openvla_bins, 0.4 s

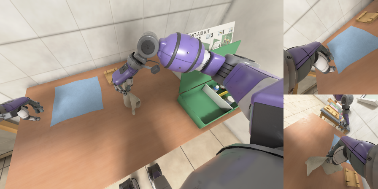R -75 -13 470, 0 57 82, -96 24 -17, 0, tips 14 37 125, 24 49 125, 9 51 126, -10 43 56. L -458 87 458, 0 58 82, 34 77 -54, 22, tips 15 -28 125, 24 -65 126, 6 -66 126, -10 -40 66. Base. Head -25 55. Camera 545, 0 -57 -82

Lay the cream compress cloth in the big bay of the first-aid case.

207 141 118 128 122 120 1 128 128 128 128 128 128 128 128 128 128 128 128 128 128 128 128 128 128 59 128 128 128 128 128 128 128 128 128 128 128 128 128 128 128 128 128
